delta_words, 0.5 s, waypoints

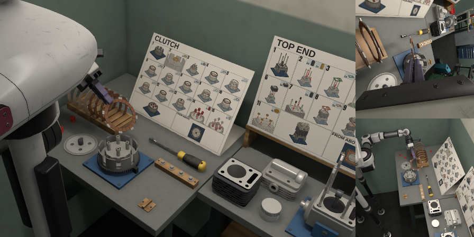R -179 678 997, 68 66 -33, 49 -74 -46, 2. Base. Camera 1643, 4 59 80, 100 -6 0

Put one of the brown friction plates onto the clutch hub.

R left 2 down 30 near 70 tipnear 24 cw 6 tipright 19 close 2 B500500500
